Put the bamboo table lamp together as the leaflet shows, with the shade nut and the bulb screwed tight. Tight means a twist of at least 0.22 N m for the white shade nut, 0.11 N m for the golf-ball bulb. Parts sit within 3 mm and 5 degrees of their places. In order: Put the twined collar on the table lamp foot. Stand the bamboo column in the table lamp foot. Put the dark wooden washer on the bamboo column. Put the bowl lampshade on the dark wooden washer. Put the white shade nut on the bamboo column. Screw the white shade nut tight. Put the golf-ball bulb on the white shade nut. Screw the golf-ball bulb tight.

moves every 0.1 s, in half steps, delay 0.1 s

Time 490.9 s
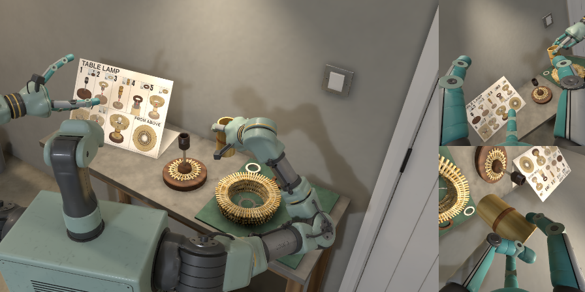C538 R506684506471555579484416552055t500528603i534517651m464517652e561704428 L409643494576507565565500424142t500582647i571459647m429459647e309682450

R365496619501496499500
R369498615e366496606
R379500605500496500500e369498590
R401500585
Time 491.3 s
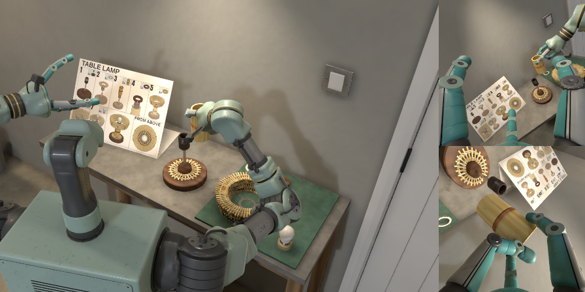C538 R486683524470555578483416552055t500528603i534517651m464517652e543703446 L408643494576507565565500424142t500582647i571459647m429459647e309682450

R428500561500498500500
R459500535
hold
hold
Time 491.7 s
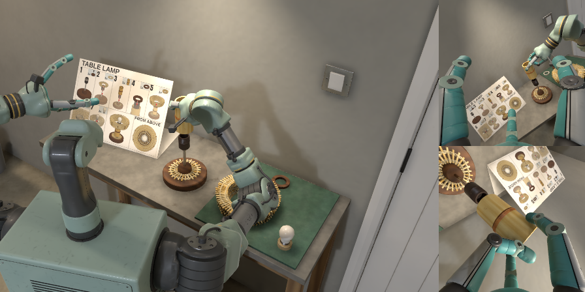C538 R475684534470556577482417553055t500528603i534517651m464517652e529702455 L408643494576507565565500424142t500582647i571459647m429459647e309682450

hold
hold
hold
hold
hold
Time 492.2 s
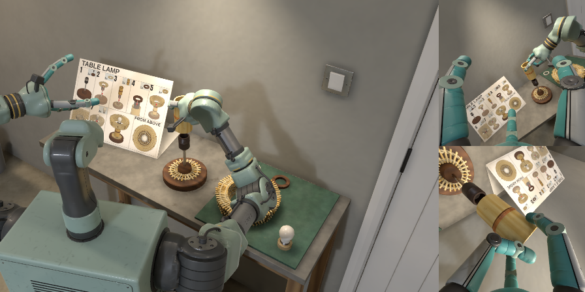C538 R474684535470555578482417552055t500528603i534517651m464517652e528702456 L408643494576507565565500424142t500582647i571459647m429459647e309682450

R504496496
hold
hold
R504496496
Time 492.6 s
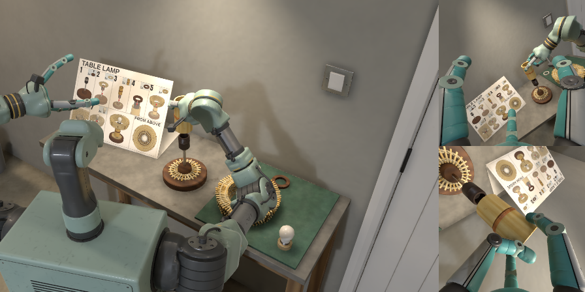C538 R475684535470555578482417552055t500528603i534517651m464517652e528702456 L408643494576507565565500424142t500582647i571459647m429459647e309682450

hold
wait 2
R502512496
R500528494501500499500
R499540496
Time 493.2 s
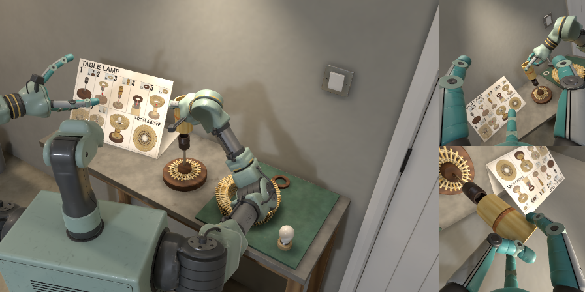C538 R475684534470555578482417552055t500528603i534517651m464517652e528702455 L408643494576507565565500424142t500582647i571459647m429459647e309682450

R499544496
R500542497
R502544496
R502554496
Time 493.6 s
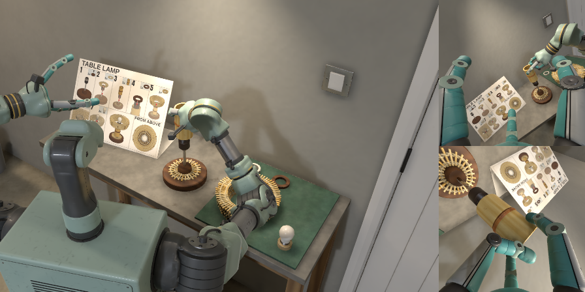C538 R475691534470555578481417552055t500528603i534517651m464517652e528707453 L408643494576507565565500424142t500582647i571459647m429459647e309682450

R502570496
R502592496e490574463
R500608497
R500616497
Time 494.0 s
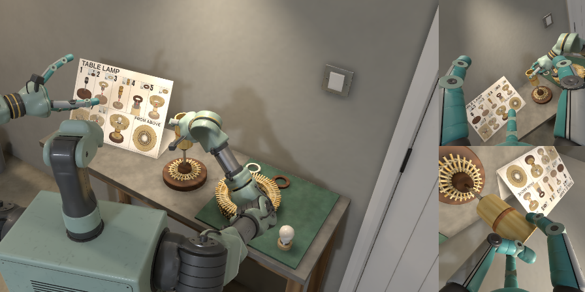C538 R475700534470555578481417552055t500528603i534517651m464517652e528714450 L408643494576507565565500424142t500582647i571459647m429459647e309682450

R500614497
R502598496
R503578497
R503556497
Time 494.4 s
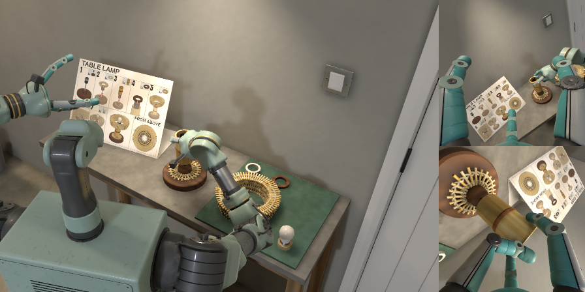C538 R474719534470555578481417552055t500528603i534517651m464517652e526726443 L408643494576507565565500424142t500582647i571459647m429459647e309682450

R502542496501500501500
R502534496
R502530496
hold
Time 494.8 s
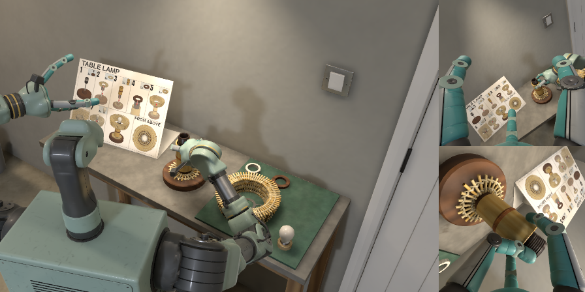C538 R475726534470555578482416552055t500528603i534517651m464517652e526731439 L408643494576507565565500424142t500582647i571459647m429459647e309682450

R501510499
hold
hold
hold
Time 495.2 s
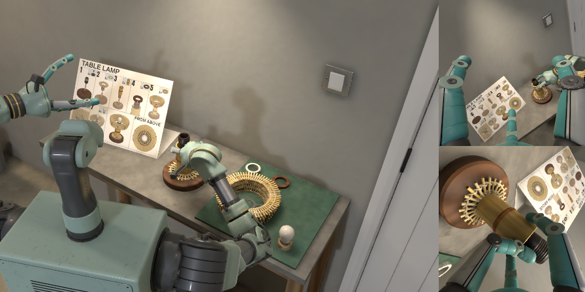C538 R475728534470555578482416551055t500528603i534517651m464517652e526732438 L408643494576507565565500424142t500582647i571459647m429459647e309682450

Ri510506500m490506500
Ri516509500m484509500
Ri516509500m484509500
Ri510507498m491506498
Ri505505497m496505497
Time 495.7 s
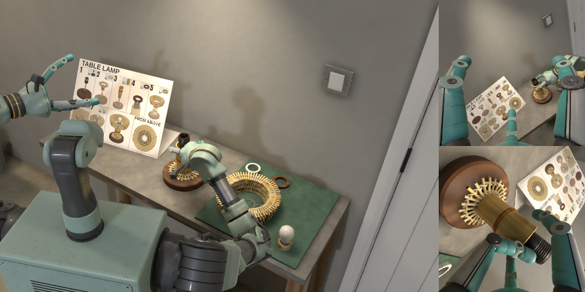C538 R475729534470555578482416551075t500528603i547524652m451525652e526732438 L408643494576507565565500424142t500582647i571459647m429459647e309682450

Ri503504497m497505497
Ri501502498m499503498
Ri499500498m501500498
Ri498499498m503499498
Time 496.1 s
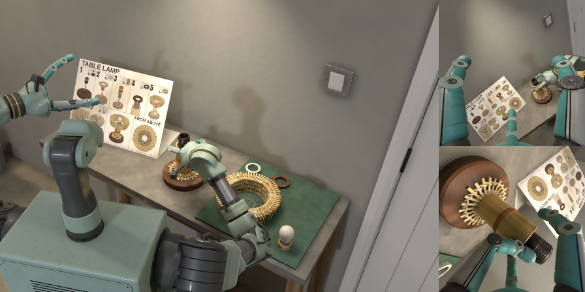C538 R475728534470555578482416551083t500528603i551529649m447530649e526732438 L408643494576507565565500424142t500582647i571459647m429459647e309682450

Rt500500497m503498498
Rm503499499
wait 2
R508488485499500499500
R520476471499502499500t500500501
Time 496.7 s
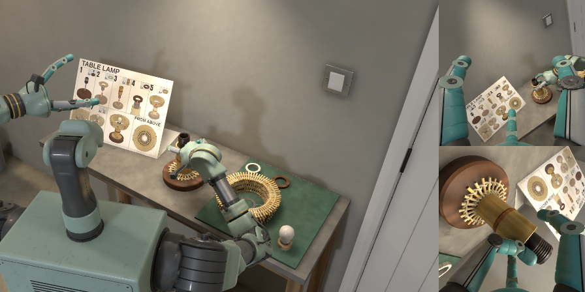C538 R475728534470555578482416551078t500528600i549528647m451528647e526732438 L408643494576507565565500424142t500582647i571459647m429459647e309682450

R543456447494504497500t500500502
R568440427489508497500t500500502
R603436417480512493500t500500502
R632442420473516492500
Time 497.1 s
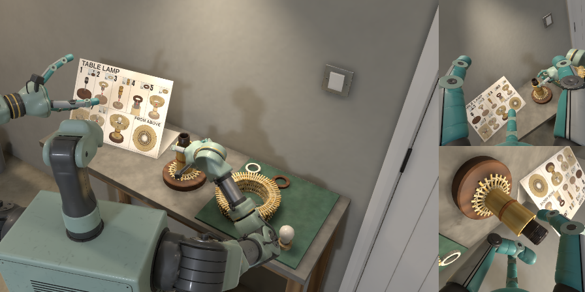C538 R481723527472557577482418555078t500528602i549528647m451528647e531730436 L408643494576507565565500424142t500582647i571459647m429459647e309682450

R657458435466520490500e606418479
R672474451462522488500e602416475
R680492468458524490500e587416477
R683504484458526490500e573424479
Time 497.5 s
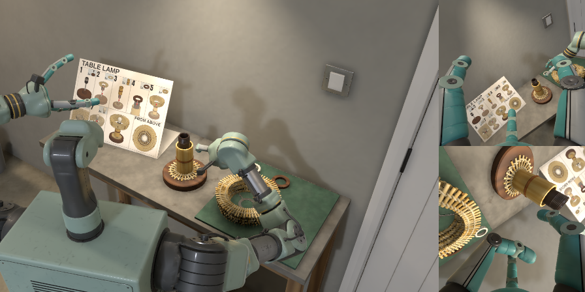C538 R503717518483570569484429569078t500528603i549528647m451528647e546720433 L408643494576507565565500424142t500582647i571459647m429459647e309682450

R683520495458526492500e554434485
R681532505459526494500e537446493
R678548514461524495500e520458504
R670562520462524497500e502468517
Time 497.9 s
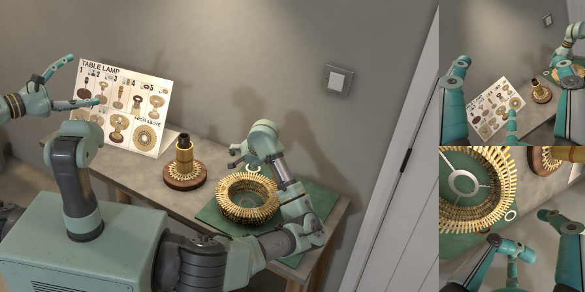C538 R531721517494584554492446584078t500528603i549528647m451528647e556709430 L408643494576507565565500424142t500582647i571459647m429459647e309682450

R653580525465522497500
R629590526472518499500
R591586522480512499500
R557572518487508498500
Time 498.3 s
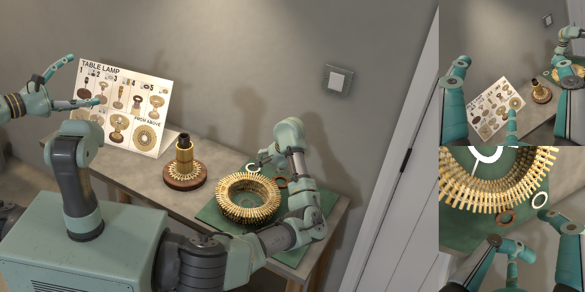C538 R554733521499593538501462593078t500528603i549528647m451528647e556705432 L409643494576507565565500424142t500582647i571459647m429459647e309682450

R529546511
hold
hold
hold
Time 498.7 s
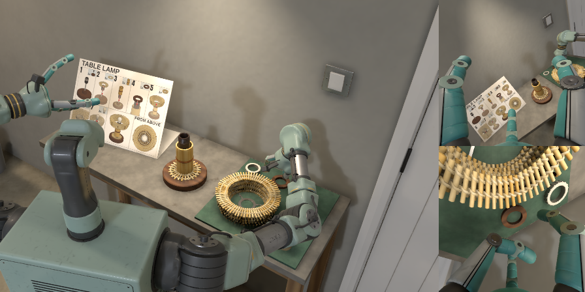C538 R559741523501594534503466594078t500528603i549528647m451528647e554706435 L409643494576507565565500424142t500582647i571459647m429459647e309682450

hold
hold
hold
hold
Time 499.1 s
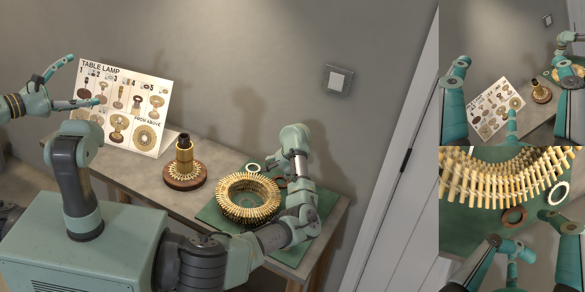C538 R559741523501594534503466594078t500528603i549528647m451528647e553706435 L409643494576507565565500424142t500582647i571459647m429459647e309682450

R497496497
R496496498
hold
hold
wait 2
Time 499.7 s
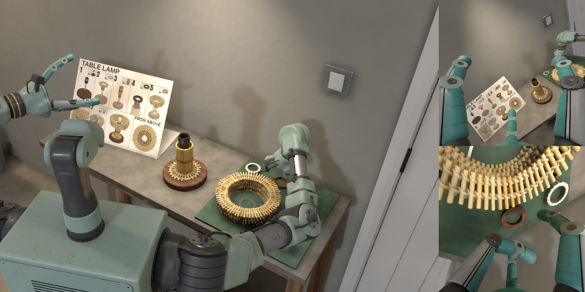C538 R559741523501594534503466594078t500528603i549528647m451528647e553706435 L409643494576507565565500424142t500582647i571459647m429459647e309682450

R500512497
R502528496
R503552497
R501566499
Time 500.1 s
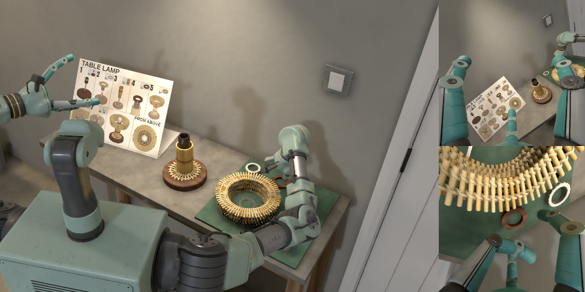C538 R559743523501594534503466594078t500528603i549528647m451528647e553707435 L408643494576507565565500424142t500582647i571459647m429459647e309682450

R500564500
R500552500
hold
R500514497
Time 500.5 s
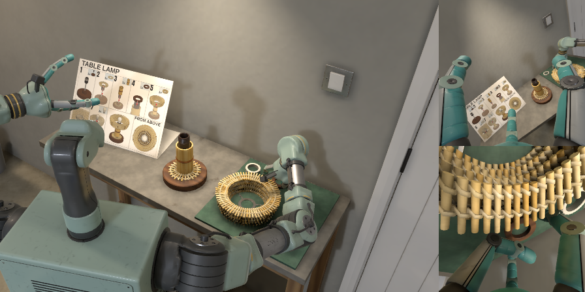C538 R559753523501594534503466594078t500528603i549528647m451528647e552711434 L409643494576507565565500424142t500582647i571459647m429459647e309682450

hold
hold
hold
Ri492495500m508495500
Ri487493501m513492501
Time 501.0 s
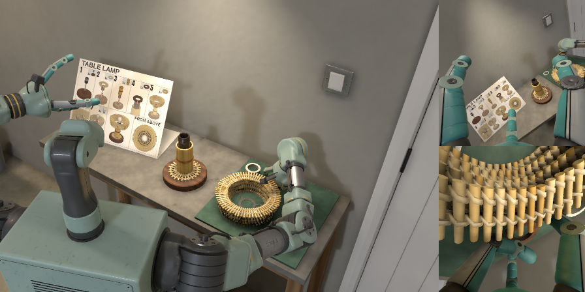C538 R559754523501594534503466594078t500528603i549528647m451528647e551712434 L409643494576507565565500424142t500582647i571459647m429459647e309682450

Ri488493501m512493501
Ri489494500m511493500
Ri488493499m512493499
Ri487494499m513494499
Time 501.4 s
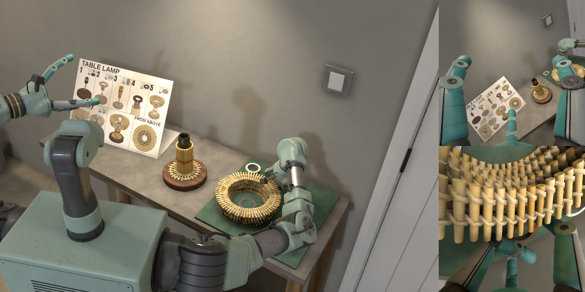C538 R559754523501594534503466594062t500528603i539522648m462521648e551712434 L408643494576507565565500424142t500582647i571459647m429459647e309682450

R500500497i488496499
Rm512497499
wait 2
R497486497
R494466497
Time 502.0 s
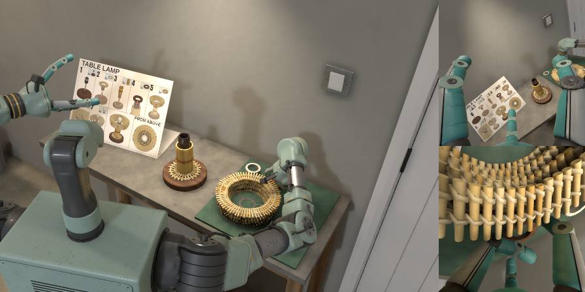C538 R559753523501594534503466594060t500528603i538519648m462519648e551712434 L408643494576507565565500424142t500582647i571459647m429459647e309682450

R486428499
R476392500
R453364502
R430354504
